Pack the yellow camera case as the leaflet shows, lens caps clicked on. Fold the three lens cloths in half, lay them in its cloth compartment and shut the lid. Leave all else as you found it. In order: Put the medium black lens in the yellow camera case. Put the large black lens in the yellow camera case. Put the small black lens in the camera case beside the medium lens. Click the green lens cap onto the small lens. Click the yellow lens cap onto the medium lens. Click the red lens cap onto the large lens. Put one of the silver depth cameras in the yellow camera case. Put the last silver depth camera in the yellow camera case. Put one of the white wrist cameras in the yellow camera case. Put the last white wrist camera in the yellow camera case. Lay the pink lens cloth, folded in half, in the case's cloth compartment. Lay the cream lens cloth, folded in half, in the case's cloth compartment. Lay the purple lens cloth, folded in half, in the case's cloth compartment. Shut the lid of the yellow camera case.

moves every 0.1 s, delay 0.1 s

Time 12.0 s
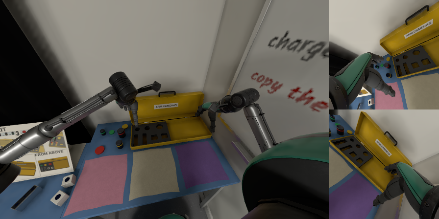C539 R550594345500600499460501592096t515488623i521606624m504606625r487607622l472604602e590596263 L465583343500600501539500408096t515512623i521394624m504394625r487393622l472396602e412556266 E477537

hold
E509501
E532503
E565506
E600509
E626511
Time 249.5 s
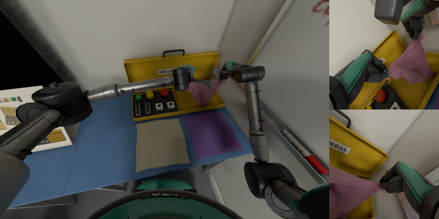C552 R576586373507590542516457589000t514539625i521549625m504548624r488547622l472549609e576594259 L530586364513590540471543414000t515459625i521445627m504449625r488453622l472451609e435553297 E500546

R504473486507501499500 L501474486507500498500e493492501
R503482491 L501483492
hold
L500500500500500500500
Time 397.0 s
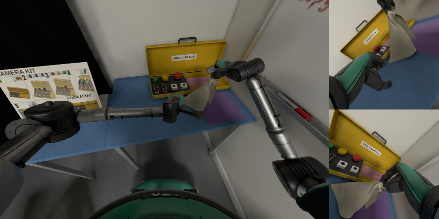C552 R562584367501594534504466594000t509550620i520552626m504562626r488550622l473552609e593585259 L518613342508596526473527408053t515487625i521419626m504419625r487418622l472417609e425563290 E500546

hold
hold
hold
hold
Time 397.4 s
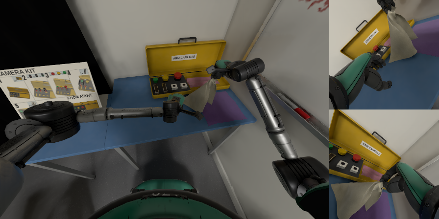C552 R562584367501594534504466594000t509550620i520552626m504562626r488550622l473552609e593585259 L518613342508596526473527408053t515487625i521419626m504419625r487418622l472417609e425563290 E500546

hold
hold
hold
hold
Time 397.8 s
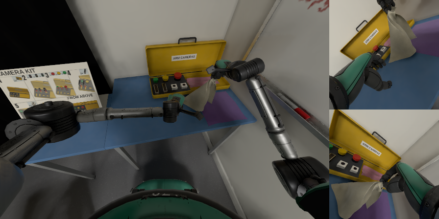C552 R562584367501594534504466594000t509550620i520552626m504562626r488550622l473552609e593585259 L518613342508596526473527408053t515487625i521419626m504419625r487418622l472417609e425563290 E500546

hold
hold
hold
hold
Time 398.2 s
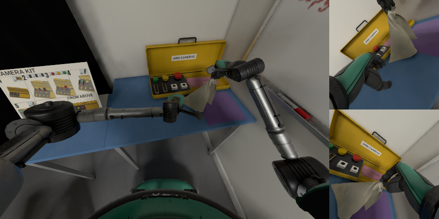C552 R562584367501594534504466594000t509550620i520552626m504562626r488550622l473552609e593585259 L518613342508596526473527408053t515487625i521419626m504419625r487418622l472417609e425563290 E500546

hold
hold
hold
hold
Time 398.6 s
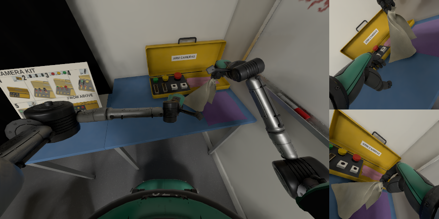C552 R562584367501594534504466594000t509550620i520552626m504562626r488550622l473552609e593585259 L518613342508596526473527408053t515487625i521419626m504419625r487418622l472417609e425563290 E500546

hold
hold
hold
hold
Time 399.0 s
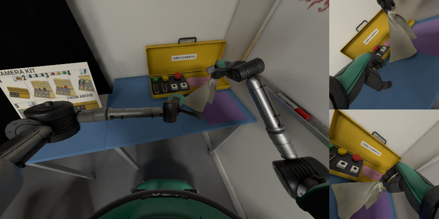C552 R562584367501594534504466594000t509550620i520552626m504562626r488550622l473552609e593585259 L518613342508596526473527408053t515487625i521419626m504419625r487418622l472417609e425563290 E500546

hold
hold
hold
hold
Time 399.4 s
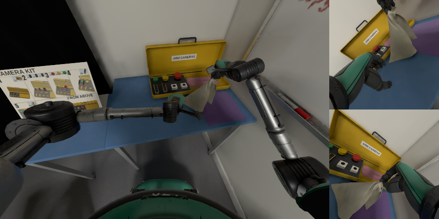C552 R562584367501594534504466594000t509550620i520552626m504562626r488550622l473552609e593585259 L518613342508596526473527408053t515487625i521419626m504419625r487418622l472417609e425563290 E500546

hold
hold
R507508504498500500500 L503500502499499500500
R513516508496500500500 L506500503497499501500
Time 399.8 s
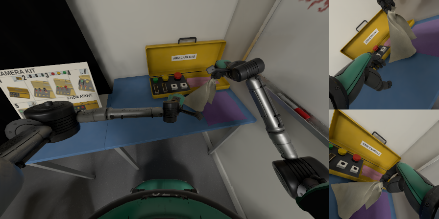C552 R562584367501594534504466594000t509550620i520552626m504562626r488550622l473552609e593585259 L518613342508596526473527408053t515487625i521419626m504419625r487418622l472417609e425563290 E500546

R517520510496500500500 L508500504496499501500
R517520510496500500500 L507500505496499501500e510495505
R516520510495500500500 L507500504496499501500
R515520509495500500500 L507500504496499501500
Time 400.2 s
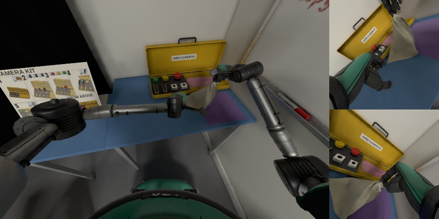C552 R569593371501596528504472596000t509550620i520553626m504562626r488550622l473552609e594584260 L521614344506598521474522406053t515487625i521419626m504419625r487418622l472417609e428563291 E500546

R513520508496501500500 L507500504496498501500
R512519507496501500500 L507500505496498501500
R510519507496501500500 L508500505496499501500
R510519506496501500500 L507500505496499501500
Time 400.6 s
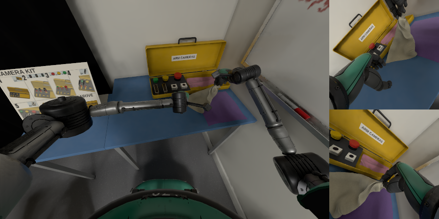C552 R574602374501598521505479598000t509550620i520553626m504562626r488550622l473552609e594583262 L524614345504599515476516404053t515487625i521419626m504419625r487418622l472417609e433562293 E500546

R509519506496501500500 L507500504497499501500
R509519506496501501500 L507500504497499501500
R509519506496501501500 L507500504496498501500
R510519506496501500500 L506500504496498501500
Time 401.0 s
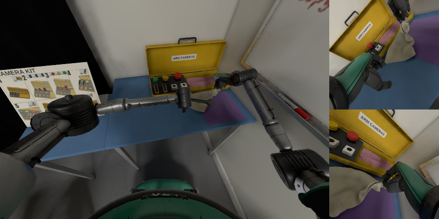C552 R578610376501599515506485599000t509550620i520553626m504562626r488550622l473552609e593583264 L527614347503599510477510403053t515487625i521419626m504419625r487418622l472417609e438561294 E500546

R510518506496501500500 L504500503
R509517506496501500500
R506510504
R502504501
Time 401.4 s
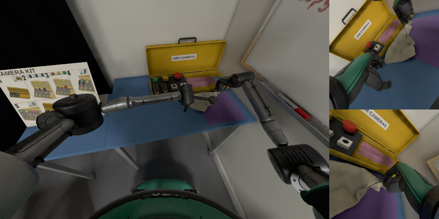C552 R582618379501600509508491599000t509550620i520553626m504562626r488550622l473552609e591582267 L529615348502600507478507403053t515487625i521419626m504419625r487418622l472417609e442561294 E500546

hold
hold
hold
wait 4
R499499500 L498500499 B501499499
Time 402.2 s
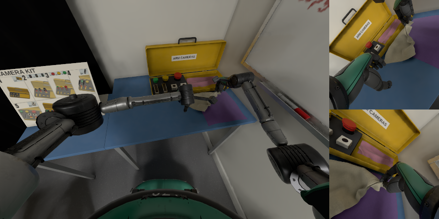C552 R583618379501600509508491599000t509550620i520553626m504562626r488550622l473552609e591582267 L528615348502600507478507403053t515487625i521419626m504419625r487418622l472417609e441561294 E500546

R494499500500499500500 L495500499500499500500 B502498496
R489500501 L491500499 B503498492
R484500502500498500500 L487500498500498500500 B504498489
R479499503500497500500 L482500496500497500500e485498499 B506496486
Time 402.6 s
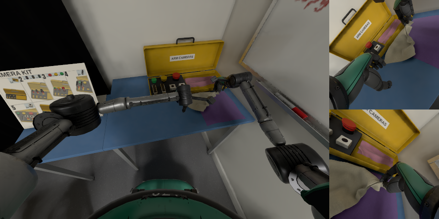C552 R579618379501600509507491599000t509550620i520553626m504562626r488550622l473552609e590582268 L526615348502600507479508402053t515487625i521419626m504419625r487418622l472417609e439561294 E500546

R475499503500496500500 L479500495500496500500e482498499 B507495482
R474501502500496500500 L478500496500496500500 B508495480
R472501501500496500500 L477500495499496500500 B509495479
R469498501500495500500 L475499494499495500500 B510494478
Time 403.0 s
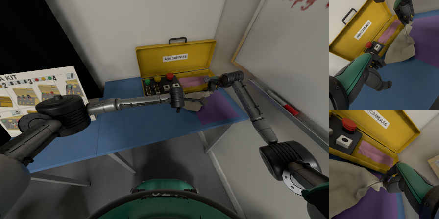C552 R569618380500600509501491600000t509550620i520553626m504562626r488550622l473552609e586583269 L517614346502600508485508401053t515487625i521419626m504419625r487418622l472417609e431561292 E500546

R469499501500495500500 L475500493500495500500 B509494478
R472500500500496500500 L477500493500496501500 B508495479
R475499499500497500500 L479500493500497501500 B508496481
R477499499500497500500 L482500493500497500500 B507496483
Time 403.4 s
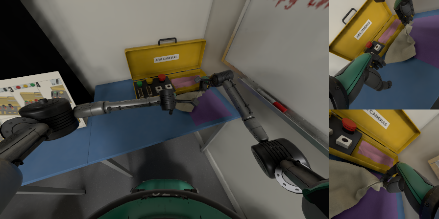C552 R557618380500600509495491599000t509550620i520553626m504562626r488550622l473552609e581583271 L507614343501600507491508401053t515487625i521419626m504419625r487418622l472417609e423561289 E500546

R481500500500497500500 L485500495500497500500e488497497 B506496487
R488500499500498500500 L489500496 B504497490
R493499499 L494499498499499500500 B502499494
hold
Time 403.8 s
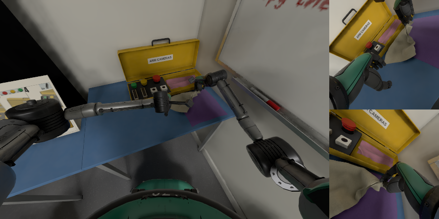C552 R550618380500600509491491599000t509550620i520553626m504562626r488550622l473552609e579584272 L501614340501600508494508400053t515487625i521419626m504419625r487418622l472417609e418561288 E500546

L499499499
hold
hold
hold
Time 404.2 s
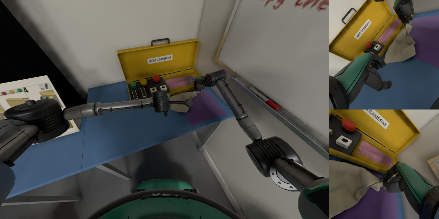C552 R549617380500600509491491599000t509550620i520553626m504562626r488550622l473552609e579584273 L501614341501600507495507400053t515487625i521419626m504419625r487418622l472417609e418561289 E500546

hold
hold
R501498501499499501500 L509502503t500501500i500499500m500499500r500499500l500499500
R502497503499497501500 L518504507499499500500
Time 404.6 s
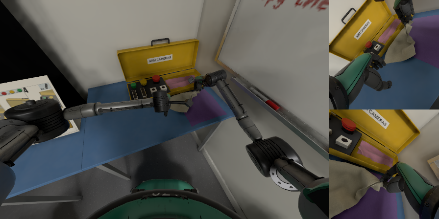C552 R550618380499600509491491599000t509550620i520553626m504562626r488550622l473552609e579584273 L501614341501600507495507400053t515487625i521419626m504419625r487418622l472417609e418561289 E500546

R504496504499496501500 L523505509498499500500
R504496503499496502500 L523505510498499500500t500501500
R503496503499496502500 L523505509
R502496503499496502500 L522505508499499500500
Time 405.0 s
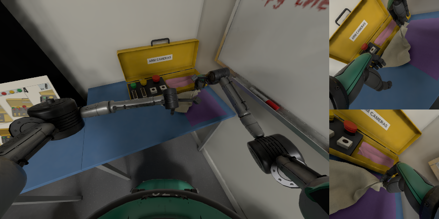C552 R551616381497600507486493599000t509550620i520553626m504562626r488550622l473552609e579582274 L511617345501600504496504400054t515488625i521419626m504418625r487417622l472416609e427562291 E500546

R503496503498497502500 L522505508499499500500
R503496503498497502500 L522505509499499500500e526498505
L522505509499499500500
R501499501500499500500 L520504509499499500500
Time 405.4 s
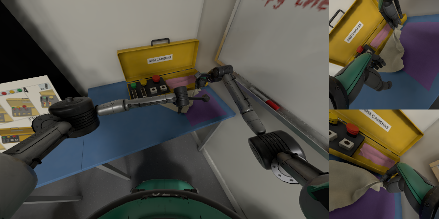C552 R552615382494600504481495598000t509550620i520553626m504562626r488550622l473552609e580580276 L520619348500600502498502400055t515488625i521418626m504418625r487417622l472416609e438563293 E500546

R500499500 L513502505
hold
L500499500
hold
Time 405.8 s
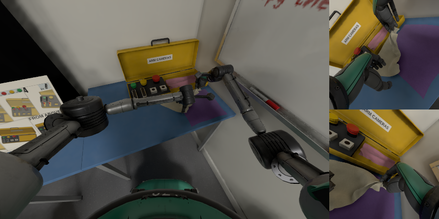C552 R552615383494600504481495598000t509550620i520553626m504562626r488550622l473552609e580580276 L524620350500600501498501400055t515488625i521418626m504418625r487417622l472416609e445562294 E500546

hold
hold
L501509502t500499500i500501500r500504500l501503500
L502518504t500493500i500503500m500502500
L503522505t500498500i500502500r500502500
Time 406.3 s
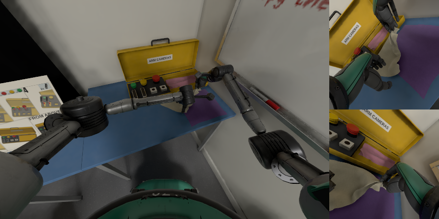C552 R552615383494600504481495598000t509550620i520552626m504562626r488550622l473552609e580580276 L525621351500600501498501400055t515488625i521419626m504418625r487418622l472416609e445563293 E500546

L502520505t500495500i500503500r500501500l500501500
L501516504t501489498i500507499m500504499
L501512502t500498500i500501500m500501500
L500509501t500503500m500501500
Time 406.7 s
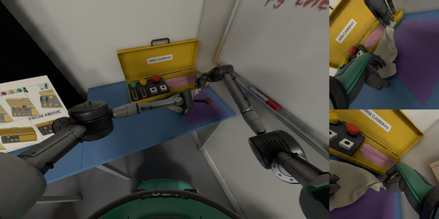C552 R552615383494600504481495598000t509550620i520553626m504562626r488550622l473552609e580580276 L525630353500600501498501400045t515482624i521423625m504421625r487421622l473419609e449566292 E500546

L501508500
L500505500
hold
hold
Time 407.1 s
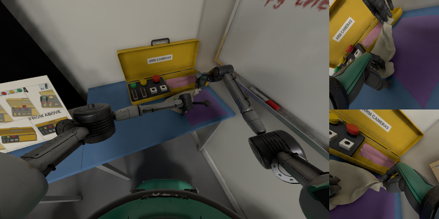C552 R552615383494600504481495598000t509550620i520552626m504562626r488550622l473552609e580580276 L526633353500600501498501400047t515484624i521422626m504422625r487421622l473419609e450567291 E500546

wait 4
L499500500t500495500i500505500m500505500r500506500l500505500
hold
Li500506500m500505500r500506500l500505500
Lt500496500i500506500m500505500r500506500l500505500
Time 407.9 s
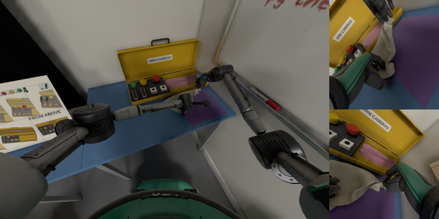C552 R552615383494600504481495598000t509550620i520552626m504562626r488550622l473552609e580580276 L525633353500600501498501400038t515480624i521426626m504427625r487427622l473424609e450567291 E500546

Lt500496500i500506500m500505500r500506500l500505500
Lt500496500i500506500m500505500r500506500l500505500
Lt500496500i500506500m500505500r500506500l500505500
Lt500496500i500507500m500505500r500506500l500505500
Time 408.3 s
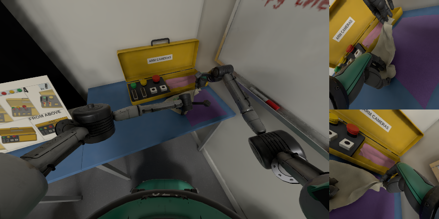C552 R552615383494600504481495598000t509550620i520552626m504562626r488550622l473552609e580580276 L525633353500600501498501400029t515476624i521432626m504432625r487433622l472429609e450567291 E500546

Lt500495500i500507500m500505500r500506500l500505500
Lt499495500i500507499m500505500r500506500l500505500
Lt499495500i500508499m500505500r500506500l500505500
Lt500495500i500507499m500505500r500506499l500505500
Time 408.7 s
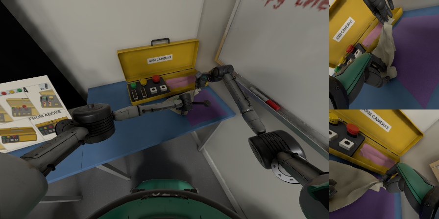C552 R552615383494600504481495598000t509550620i520552626m504562626r488550622l473552609e580580276 L525633353500600501498501400016t515470625i521441625m504439625r487441622l472436609e450567291 E500546

Lt500495500i500505500m500505500r500506499l500505500
Lt500495500i500505500m500505500r500506500l500505500
Lt500495500i500505500m500505500r500505500l500505500
Lt500494500i500507499m500505500r500505500l500505500
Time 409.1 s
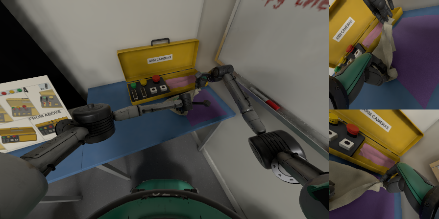C552 R552615383494600504481495598000t509550620i520552626m504562626r488550622l473552609e580580276 L525633353500600501498501400006t515465625i521445626m504444625r487448622l472442609e450567291 E500546

Lt500494500i500507499m500505500r500505500l500505500
Lt500494500i500507499m500505500l501505500
Lt500493500m500505500l501505500
Lt500493499m500504500
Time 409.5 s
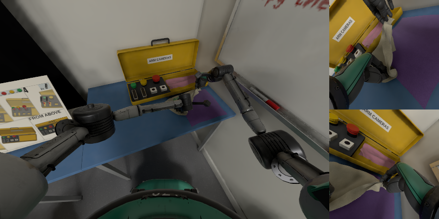C552 R552615383494600504481495598000t509550620i520552626m504562626r488550622l473552609e580580276 L525633353500600501498501400000t515461625i522451625m504450626r487453622l472448609e450567291 E500546

L500500500m500501500l500503500
Lt501487495i499507497m500503498
Lt502479492i498511496m500505497
Lt503474488i498513494m500507496
